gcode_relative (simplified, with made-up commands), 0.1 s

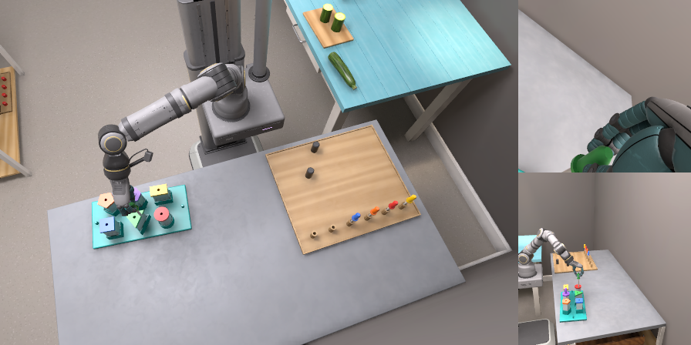R 419 -402 1046, 3 0 -100, 94 -35 3, 8, tips 13 28 104, 21 49 105, 6 48 105. Base. Camera 822 -198 1988, -38 17 -91, 33 94 4

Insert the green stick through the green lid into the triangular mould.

G91 G1 X-1.6 Y-4.6 Z-5.3 A0.0 B0.0 C0.0 S0.0
